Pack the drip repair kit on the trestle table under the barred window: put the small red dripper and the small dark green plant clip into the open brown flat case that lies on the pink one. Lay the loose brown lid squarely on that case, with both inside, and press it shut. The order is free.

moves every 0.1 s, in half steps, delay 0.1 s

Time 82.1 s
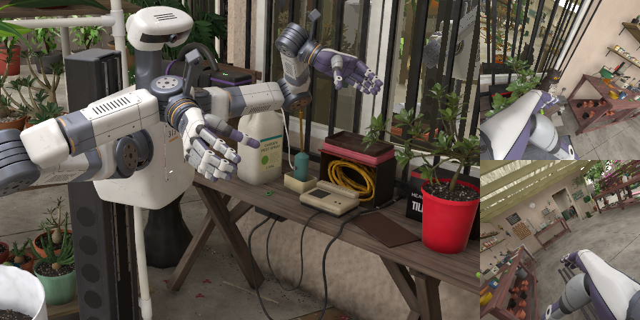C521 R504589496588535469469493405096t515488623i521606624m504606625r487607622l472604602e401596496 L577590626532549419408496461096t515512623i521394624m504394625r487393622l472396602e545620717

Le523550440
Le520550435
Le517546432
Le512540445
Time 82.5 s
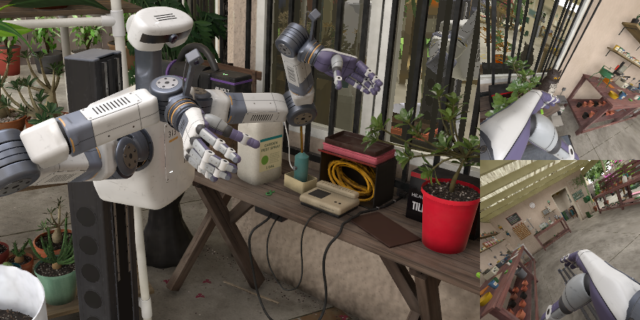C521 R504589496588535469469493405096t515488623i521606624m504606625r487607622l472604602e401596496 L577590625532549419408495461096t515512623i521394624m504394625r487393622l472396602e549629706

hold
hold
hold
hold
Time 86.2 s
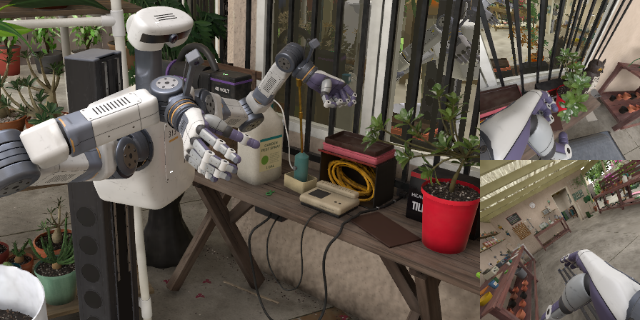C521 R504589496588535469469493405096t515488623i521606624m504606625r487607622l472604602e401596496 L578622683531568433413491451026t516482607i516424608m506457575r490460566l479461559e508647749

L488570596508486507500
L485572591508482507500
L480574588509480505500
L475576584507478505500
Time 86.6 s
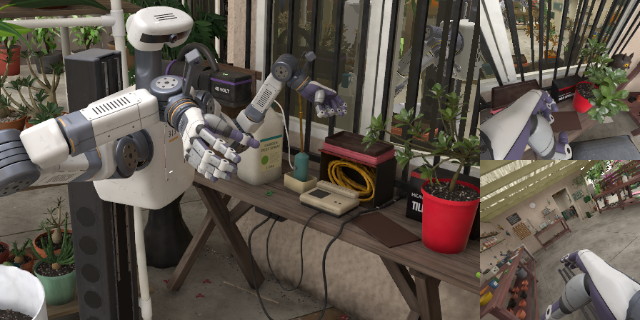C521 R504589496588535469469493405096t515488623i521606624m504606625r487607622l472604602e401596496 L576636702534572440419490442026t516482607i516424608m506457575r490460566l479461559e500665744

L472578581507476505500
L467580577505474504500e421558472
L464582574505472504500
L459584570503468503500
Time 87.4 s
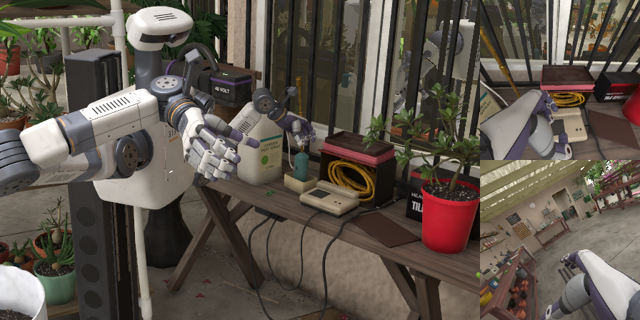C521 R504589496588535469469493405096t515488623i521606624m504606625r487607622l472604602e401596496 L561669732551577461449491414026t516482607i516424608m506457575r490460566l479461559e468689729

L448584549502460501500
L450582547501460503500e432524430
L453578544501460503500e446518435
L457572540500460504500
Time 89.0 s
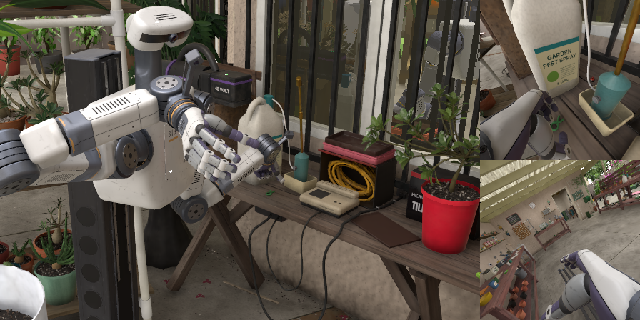C521 R504589496588535469469493405096t515488623i521606624m504606625r487607622l472604602e401596496 L537711758542589519553494415026t516482607i516424608m506457575r490460566l479461559e463705691

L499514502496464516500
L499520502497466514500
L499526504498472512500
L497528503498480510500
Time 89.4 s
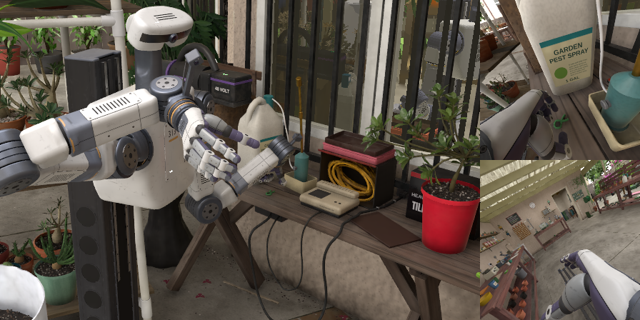C521 R504589496588535469469493405096t515488623i521606624m504606625r487607622l472604602e401596496 L536714758528593525572498430026t516482607i516424608m506457575r490460566l479461559e475705690

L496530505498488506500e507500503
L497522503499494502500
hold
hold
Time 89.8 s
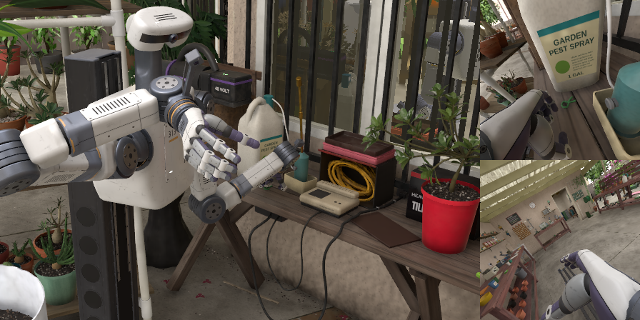C521 R504589496588535469469493405096t515488623i521606624m504606625r487607622l472604602e401596496 L535719759522594527577500436026t516482607i516424608m506457575r490460566l479461559e478705690

hold
L498502506500496500500t500499500i500501500m500500499
L497504514500490500500t501494499i501505499m500500498r500500499l500500499
L493504523502482501500t501496500i501504500m500500499r500500501l500500501
L493506529503476499500t501494498i501506498m500500499r500500499l500500499
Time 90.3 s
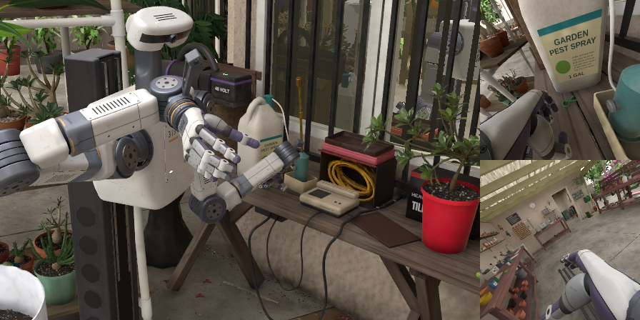C521 R504589496588535469469493405096t515488623i521606624m504606625r487607622l472604602e401596496 L534719760521594527579500438024t516481607i516426607m506457574r490460566l479461559e478705690

L491508535503472499500t500499500i500501500m500500501r500500501l500500501
L490508539503470499500t500498499i500505499m500500499r500500499l500500499
L490508537503470499500t500502501i499498501m500500501r500500501l500500501
L492506533503474499500
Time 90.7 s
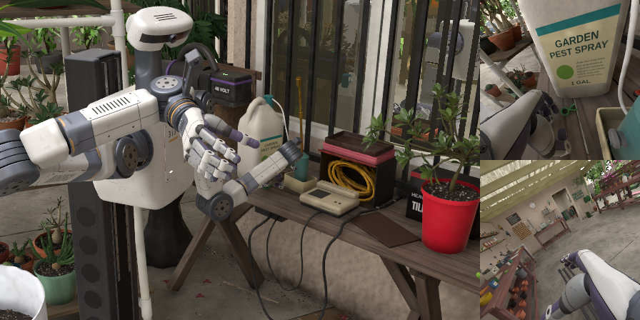C521 R504589496588535469469493405096t515488623i521606624m504606625r487607622l472604602e401596496 L532721767516593532589500454017t517476606i517430607m506457574r490460566l478461559e484703692

L495504524501480498500
L496502516501488498500
L497502507500494500500e512496496
hold
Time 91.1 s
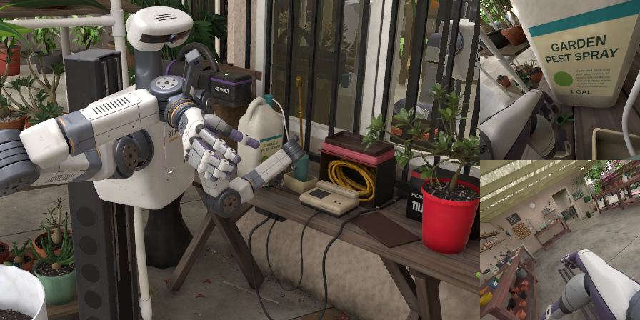C521 R504589496588535469469493405096t515488623i521606624m504606625r487607622l472604602e401596496 L531722772513593535594500467020t517478606i517428607m506457574r490460567l478461560e489702695

hold
hold
hold
L497512503
L492524504
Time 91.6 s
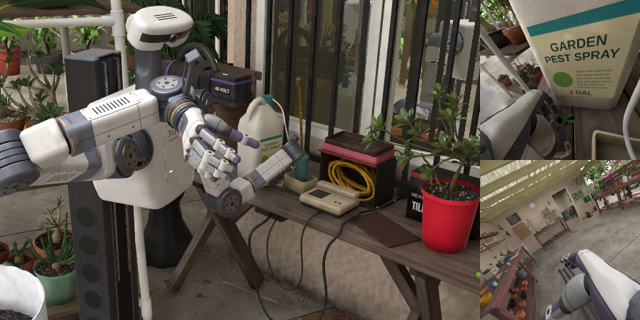C521 R504589496588535469469493405096t515488623i521606624m504606625r487607622l472604602e401596496 L531722773512593535595500468020t517478606i517428607m506457574r490460567l478461560e490702694

L492528504
L496524500
L498516499
hold
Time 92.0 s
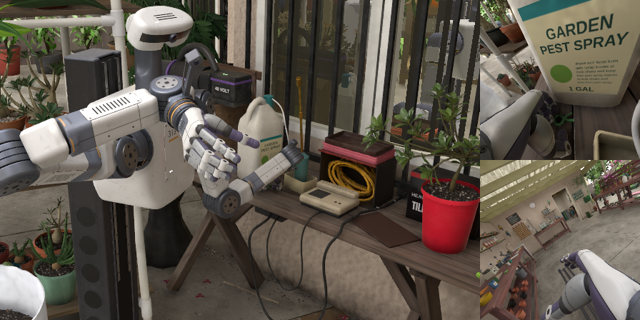C521 R504589496588535469469493405096t515488623i521606624m504606625r487607622l472604602e401596496 L530727773512593535595500468020t517478606i517428607m506457574r490460567l478461560e489702693

hold
Li500500501
hold
L500504500t500495501i501504501
L499502502t500495500
Li501505500
Li500505500
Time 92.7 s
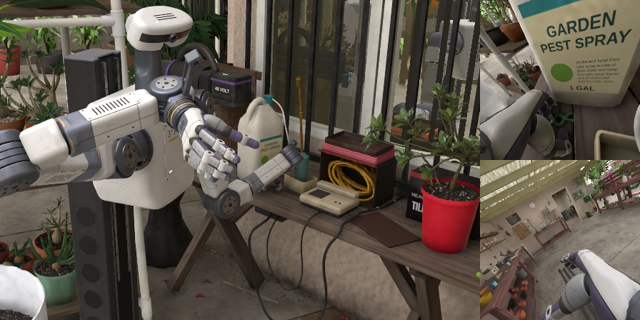C521 R504589496588535469469493405096t515488623i521606624m504606625r487607622l472604602e401596496 L530727773512593535595500468016t518475607i518431608m506457574r490460567l478461560e489702693

Li500505500
Lt499503500i500505500
L502502501i500505500
Li500505500
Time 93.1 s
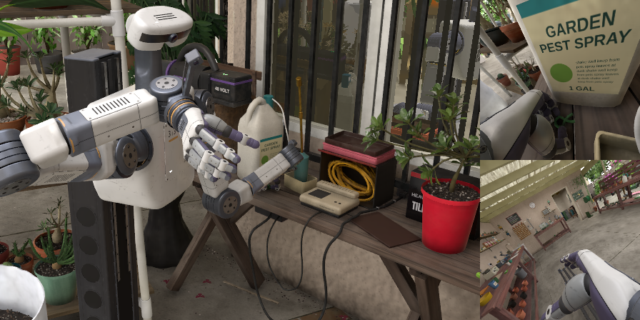C521 R504589496588535469469493405096t515488623i521606624m504606625r487607622l472604602e401596496 L529727773512593535595500468011t518473606i518437608m506457574r490460567l478461560e489702693

Li501505500
Li501505500
Li500502500
Lt500498500i500501499m500500499r500500499l501500499
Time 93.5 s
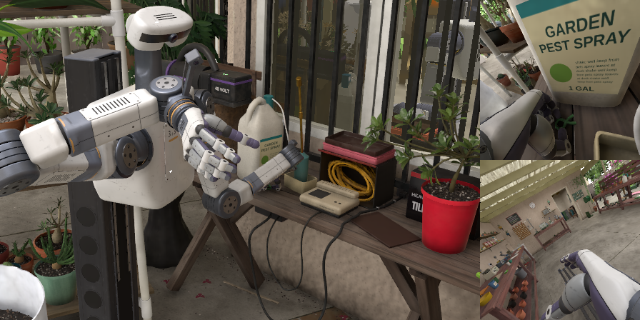C521 R504589496588535469469493405096t515488623i521606624m504606625r487607622l472604602e401596496 L530727773512593535595500468012t517476606i519442608m506457574r490460567l478461560e489702693

L500500500t500495499i500502498m500500497r500500497l501500497
L500496500t500493499i501504497
L500490500t500496499m500500497r500500497
L500484500t500500499i501504498m500500497r500500497l501500497
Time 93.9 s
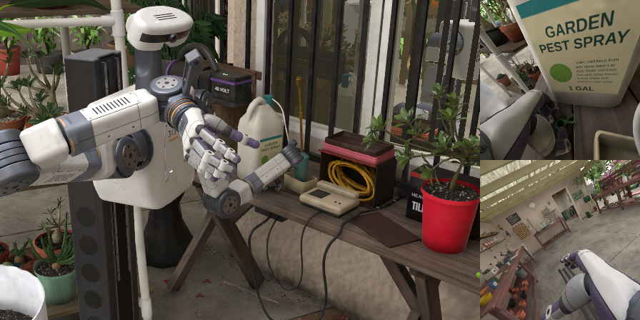C521 R504589496588535469469493405096t515488623i521606624m504606625r487607622l472604602e401596496 L530727773512593535595500468010t517474606i518440608m506456572r490460564l479461558e489702693

L500478500m500500497r500500497
L500476500t499501499m500500497r500500497l500500498
L502474501i500503499m500500497r500499498l500499499
L500476500e511498498
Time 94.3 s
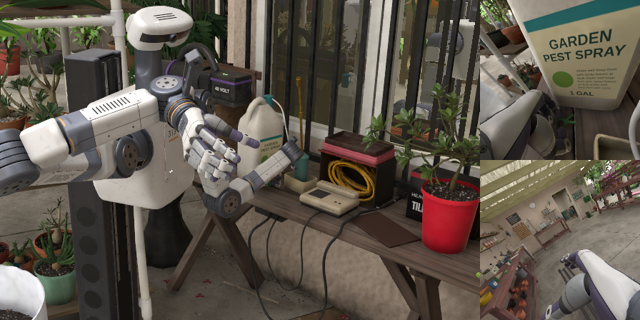C521 R504589496588535469469493405096t515488623i521606624m504606625r487607622l472604602e401596496 L530723773512593535595500468010t518474606i519441608m506456568r490460561l479461555e490702694

L500486500
Lt500498500i500503499r499499499
hold
L500500500
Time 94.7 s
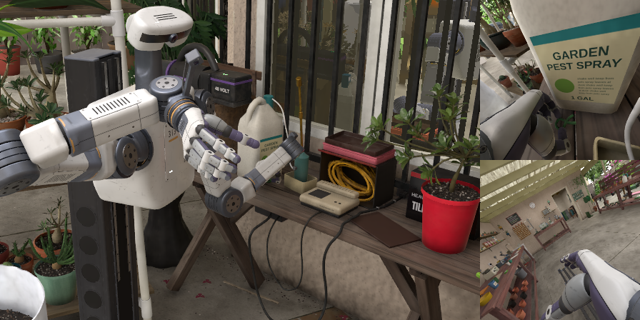C521 R504589496588535469469493405096t515488623i521606624m504606625r487607622l472604602e401596496 L530720773512593535595500468011t517475606i518441608m506456566r490459560l479460554e491702693

hold
L503490499
L505476498503502499500
L515458493505506498500
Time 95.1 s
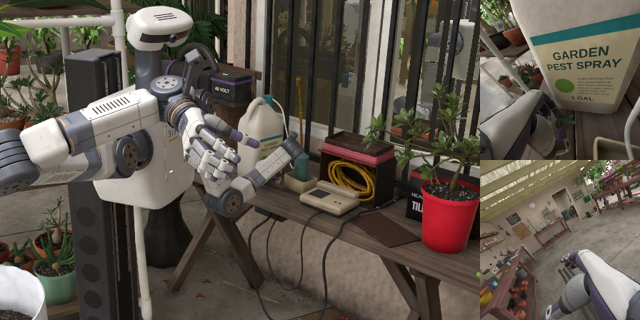C521 R504589496588535469469493405096t515488623i521606624m504606625r487607622l472604602e401596496 L530719773512593535595500468010t517474607i518441608m506456566r490459559l479460554e491702694

L526444486508514495500e516498485
L542432479513520494500e523498472
L554428471518526492500
L563424468521530491500
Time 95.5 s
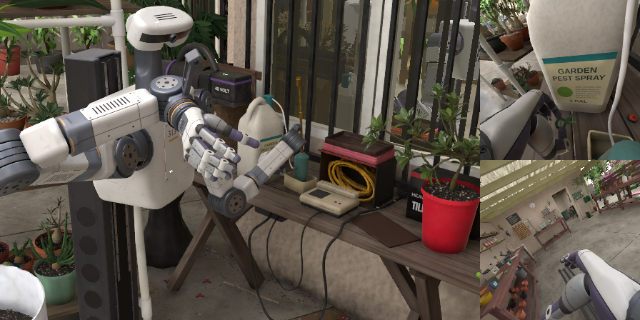C521 R504589496588535469469493405096t515488623i521606624m504606625r487607622l472604602e401596496 L535709771518590539592499460010t517474607i518441608m506456566r490459559l479460554e494701691

L564430466521532491500t500498498i501504498
L566432467519532490500l500500499
L567434470519532490500i501505498e507498505
L574430474518534492500i501504498m500499500r500499499e513494516
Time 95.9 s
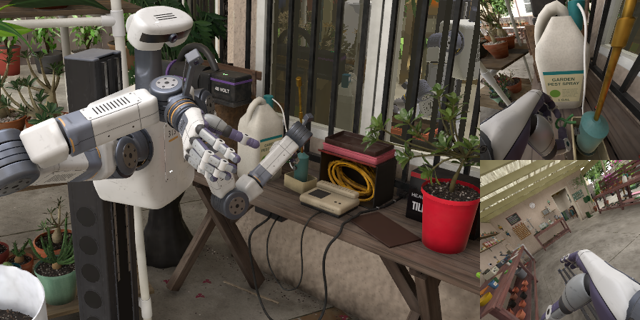C521 R504589496588535469469493405096t515488623i521606624m504606625r487607622l472604602e401596496 L548694765532583546581501441010t517474606i518441609m506456566r490459559l479460554e496701689

L577430478515536495500e533488504
L580426485509536499500e555478495
L584426493505534504500
L590428506498532510500r500500501
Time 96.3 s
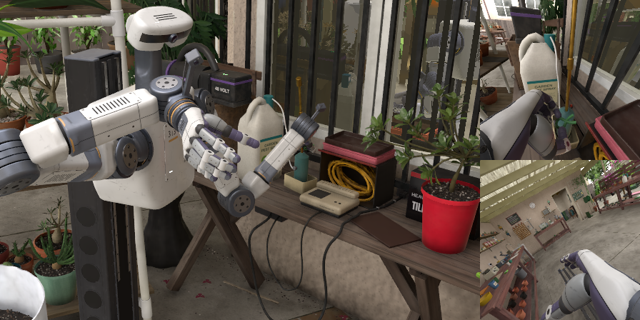C521 R504589496588535469469493405096t515488623i521606624m504606625r487607622l472604602e401596496 L564679760546577544565505424010t517474606i519441609m506456566r490458559l478460553e503698690

L595436519492530516500
L603448528485524522500t500498499i501505497r499500500
L608464530480518525500t500497499i501506497m500500499r500500499l500499499
L605490529478512526500t500496499m500500498r500499498
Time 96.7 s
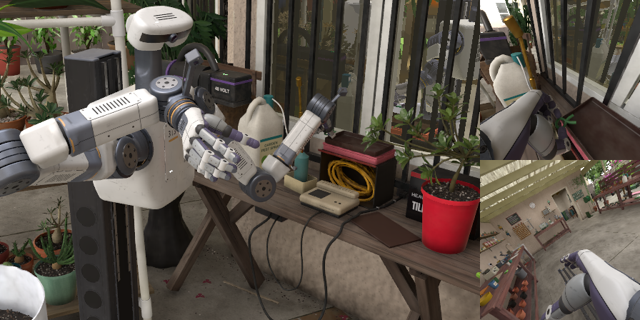C521 R504589496588535469469493405096t515488623i521606624m504606625r487607622l472604602e401596496 L583667762545584531548507412010t518474606i519441609m506456566r490458559l479460553e520686697

L592520524479506522500t500496498i501507496m500500497r500499498l500499498
L568540517483502517500t500495497i501508495r500499498
L541548511489500511500t499496497i501508496
L519542505
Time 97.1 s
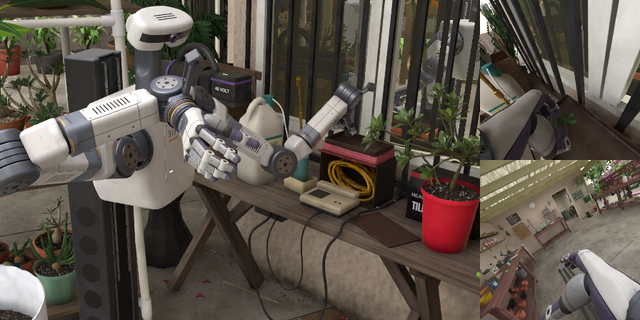C521 R504589496588535469469493405096t515488623i521606624m504606625r487607622l472604602e401596496 L601669767532593516542501409009t518473607i519440609m506455564r490457557l478459552e535670702

L508534501t499498497i501507496m500499499
L503526499t499500498i501506497
L500522500i500505497m500500501r500500501l501500501
L500516500m500501503r500501502l501501502
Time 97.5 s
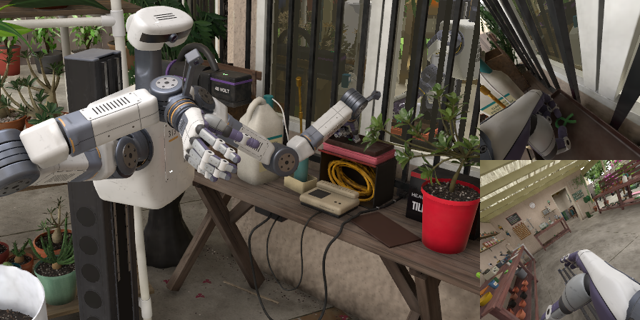C521 R504589496588535469469493405096t515488623i521606624m504606625r487607622l472604602e401596496 L603676768530594514542500409010t518473607i519440609m506455563r490457557l478459551e535670701

Lt499499499
Lm500501503
Lt499498499i501505498m500500501
Lt499499499m500500501
Li501504498
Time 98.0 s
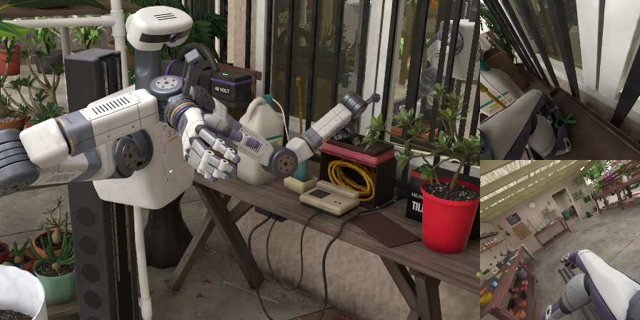C521 R504589496588535469469493405096t515488623i521606624m504606625r487607622l472604602e401596496 L603677767531594515542500409010t518474606i518441608m506456566r490458559l479460553e534671701

L500500500t500499500i500501500
L500496500t500501500i500499500
Lt500504501i499496500
L501494503t499506500i499495500e501496509
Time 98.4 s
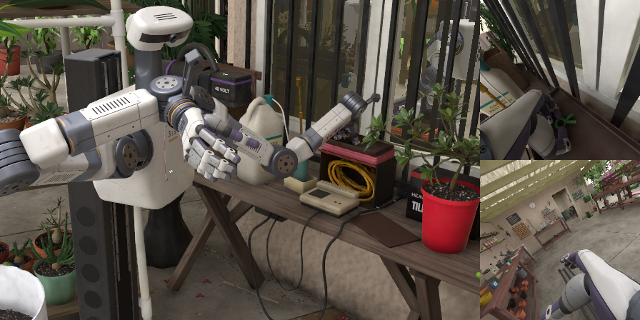C521 R504589496588535469469493405096t515488623i521606624m504606625r487607622l472604602e401596496 L603677767531594514542500409010t518474606i518440609m506456566r490458559l479460553e534671701

L499486502t499508500i499488499m500501503r500501503l500501502
L500474500t499502499i499490499m500501505r500501505l500501504
L498458495t500499500m500500506
L494446493r500501504l500500503
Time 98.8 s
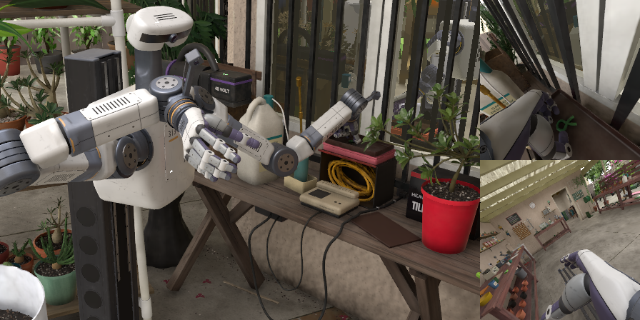C521 R504589496588535469469493405096t515488623i521606624m504606625r487607622l472604602e401596496 L603675768531594515542500409023t517481606i517430608m506457569r490459561l478460555e535669702

L486442486m500500503r500500502
L482448480r500500502l500500502
L487466484i500501500m500500501
hold
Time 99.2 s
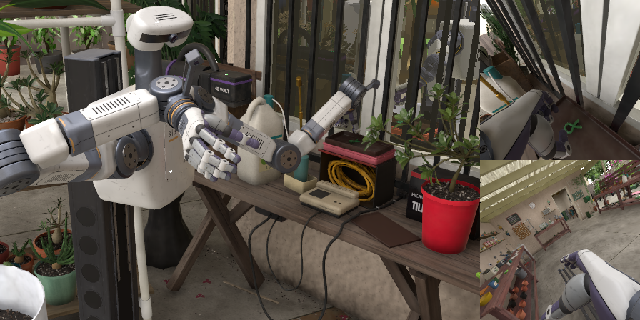C521 R504589496588535469469493405096t515488623i521606624m504606625r487607622l472604602e401596496 L601664765531594515542500409021t517479607i517427607m506457574r490459565l478461558e537667702

Ll501500501
hold
hold
Lt504498501i500497502m500500501
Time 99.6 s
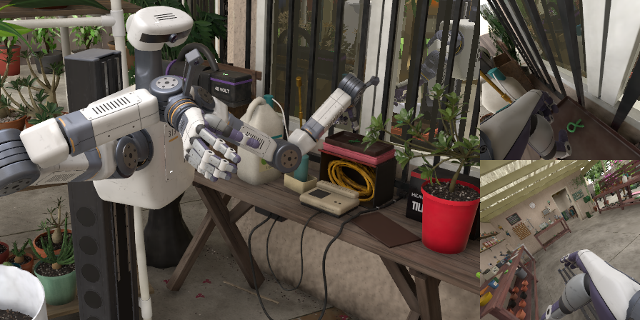C521 R504589496588535469469493405096t515488623i521606624m504606625r487607622l472604602e401596496 L600662764531594515542500409021t517479607i517428607m506456574r490459566l479461559e537666702

Lt525484503i499482508m499501515r500501507l500500501
Lt544465496i502454505m498471546r499493532l499500516
Lt546447482i504439491m497419545r494453553l492480540
Lt525440469i507452485m499397516r494408534l483438538
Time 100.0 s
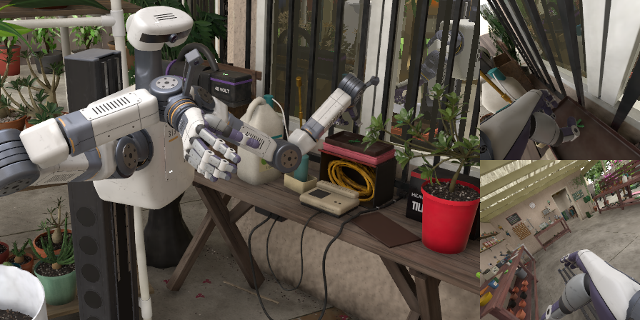C521 R504589496588535469469493405096t515488623i521606624m504606625r487607622l472604602e401596496 L600662764531594515542500409020t550458609i516397616m505448607r488459586l479462568e537666702

Lt499448468i509475486m500421487r494408504l480422513
Lt489468480i507491493l484439489
Lt491487492i504498499m501493494l494473485
Lt497503506i502506506m500519511r500505504l498494495
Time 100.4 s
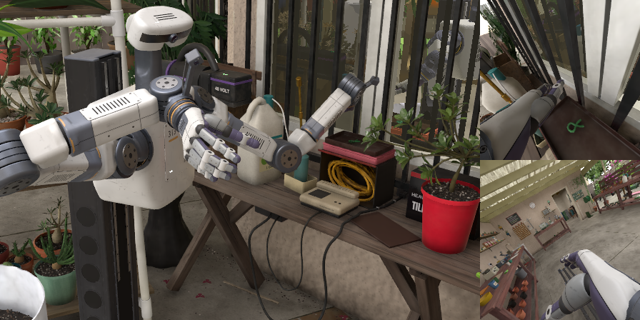C521 R504589496588535469469493405096t515488623i521606624m504606625r487607622l472604602e401596496 L600662764531594515542500409027t561399575i526360600m504353608r483363605l458384592e537666702

Lt492512515i502516514m500576514r503553517l503521512
Lt483518518i503521516m501603476r506595491l514565508
Lt476518514i502523515m501581443r507588452l520579474
Lt480511506r504549443l516557454
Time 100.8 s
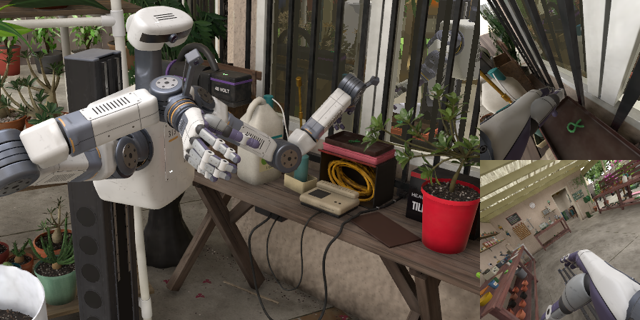C521 R504589496588535469469493405096t515488623i521606624m504606625r487607622l472604602e401596496 L600662764531594515542500409000t548412591i529377614m505445609r488437613l467425604e537666702

Lt488507502l509520461
Lt496502499i499504501m500500492l503501485
Lt499502500r500499494l501500494
L493496497502502501500r500499495l500499496
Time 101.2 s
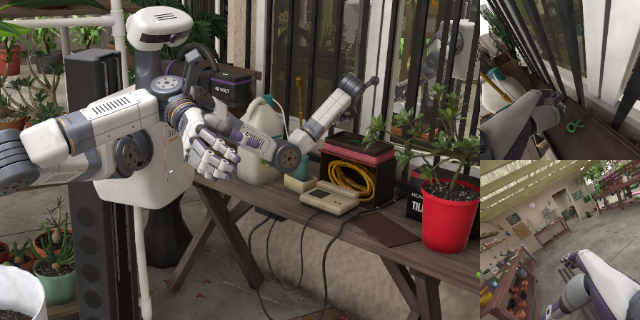C521 R504589496588535469469493405096t515488623i521606624m504606625r487607622l472604602e401596496 L600662764531594515542500409000t532420594i529390621m505460565r490463563l478464559e537666702

L477488493506504500500l500499496e493518485
L452482486513508499500t500501500l500499499e484538462
L424480480521512495500l500499499e473560436
L402482476527514495500e453576437
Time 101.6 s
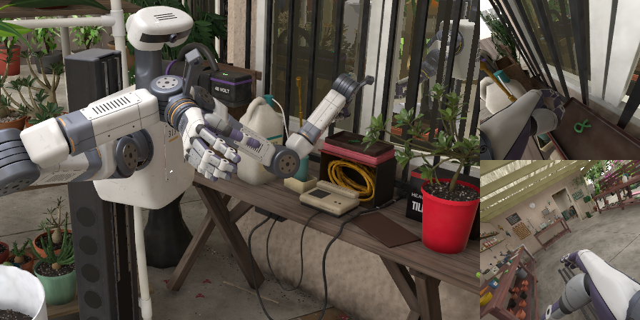C521 R504589496588535469469493405096t515488623i521606624m504606625r487607622l472604602e401596496 L594660763532593519539505408000t533422595i528390621m505460564r490463559l478463555e536670699

L386484472533516497500
L382486473535518498500
L381486476534518496500
L383484488531520497500
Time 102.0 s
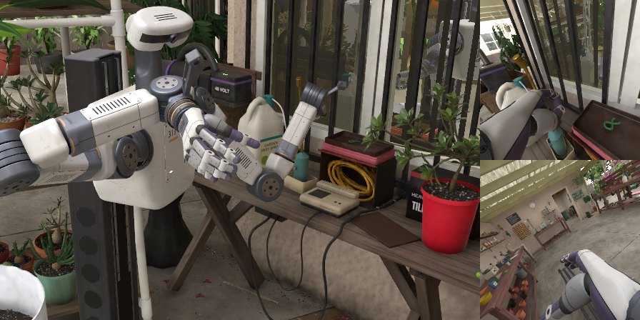C521 R504589496588535469469493405096t515488623i521606624m504606625r487607622l472604602e401596496 L572656758538586535528525407000t533422594i528390621m505460564r490463559l478462554e523686690

L383478505529524502500e399554524
L396470533521528508500e423528550
L414464564511528515500e460500577
L441460589501528520500e501470599
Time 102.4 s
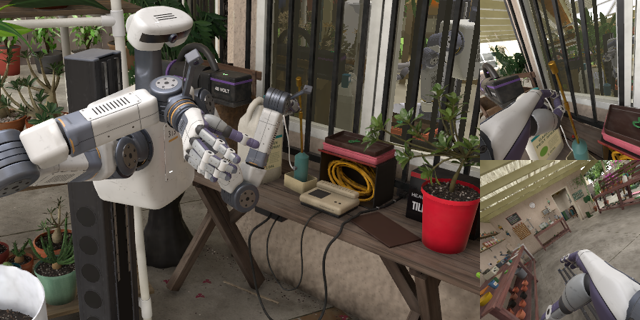C521 R504589496588535469469493405096t515488623i521606624m504606625r487607622l472604602e401596496 L550651761543580542511541410000t533422594i528390621m505460564r490463559l478462554e504697694

L467458605492526522500e525446614
L486460617485524524500e536424620
L497464621482524525500e531414616
L504474621479522526500e521410608
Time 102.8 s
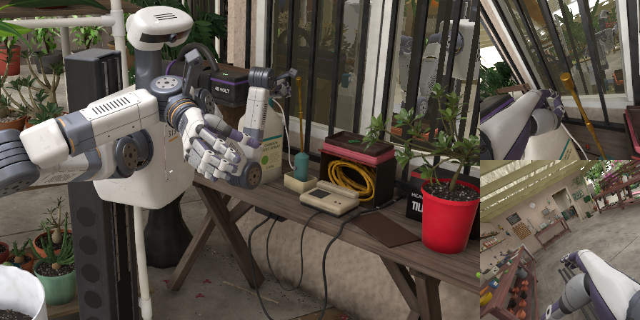C521 R504589496588535469469493405096t515488623i521606624m504606625r487607622l472604602e401596496 L544643782536588529489535407000t533422594i528390621m505460564r490463559l478462554e506688715

L511484619477518528500
L517502615475514527500
L525522610473512526500
L528546596471510525500
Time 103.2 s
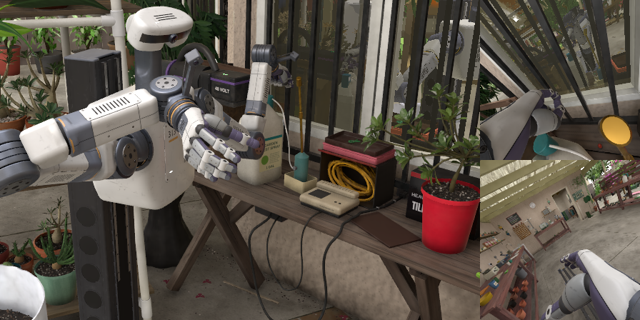C521 R504589496588535469469493405096t515488623i521606624m504606625r487607622l472604602e401596496 L545641804522597510472516405000t533422594i528390621m505460564r490463559l478462554e510669735

L529566575470506527500
L525578548472506528500
L519582522474508529500
L514582503475512527500
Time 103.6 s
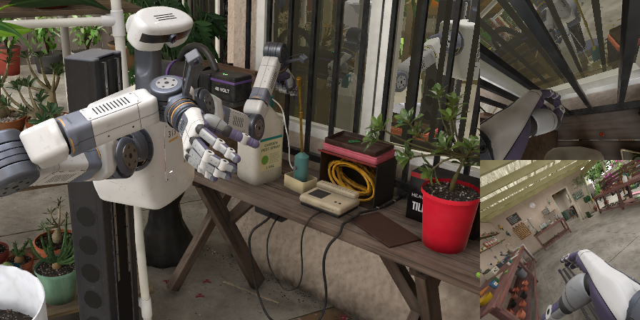C521 R504589496588535469469493405096t515488623i521606624m504606625r487607622l472604602e401596496 L549654817503599489465490407000t533422594i528390621m505460564r490463559l478462554e509656744

L510582491475514527500
L505580481475514527500
L502578471476516529500
L500580466477516528500
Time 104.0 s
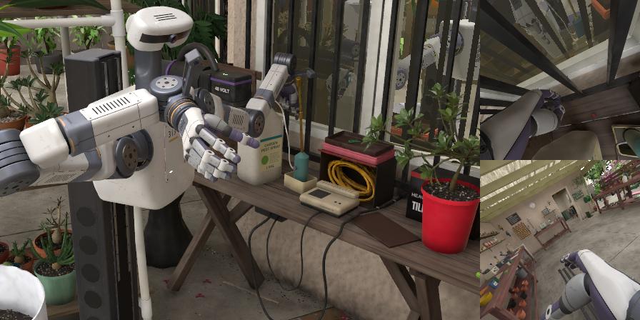C521 R504589496588535469469493405096t515488623i521606624m504606625r487607622l472604602e401596496 L550669814483594472461467414000t533422594i528390621m505460564r490463559l478462554e509653746

L500582461477518528500
L500588460475518527500
L502592460475518527500
L503590465481514523500
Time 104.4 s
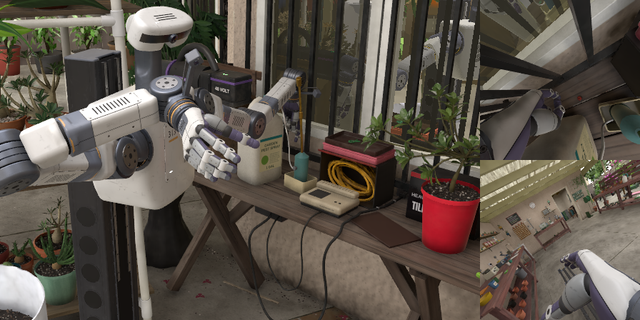C521 R504589496588535469469493405096t515488623i521606624m504606625r487607622l472604602e401596496 L549686806461583460459446427000t533422594i528390621m505460564r490463559l478462554e510653745

L502580471485512516500
L501566479489508511500
L502548488
L502530494499502502500
